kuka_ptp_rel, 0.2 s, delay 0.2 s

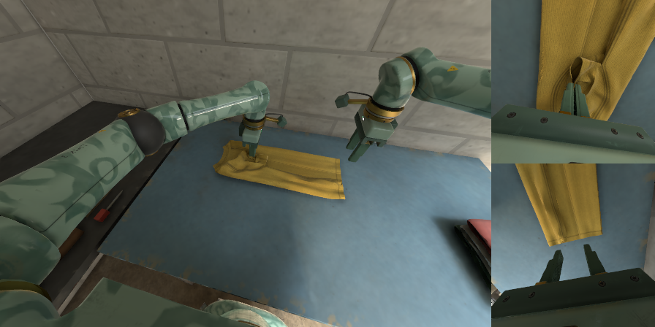R joints 110 32 -103 80 -111 100 -74, 582 -193 950, 0 1 -100, 100 -2 0, 41. L joints 86 15 -79 64 110 -110 -7, 601 100 857, 0 0 -100, -100 0 0, 2. Torso joints 267. Base. Camera 172 19 1298, 64 16 -76, 24 -97 0

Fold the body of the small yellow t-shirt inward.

L: PTP_REL {A1 0.12, A2 -1.32, A3 0.48, A4 -3.54, A5 -0.56, A6 0.38, A7 -2.42}
L: GRIP(0.0)
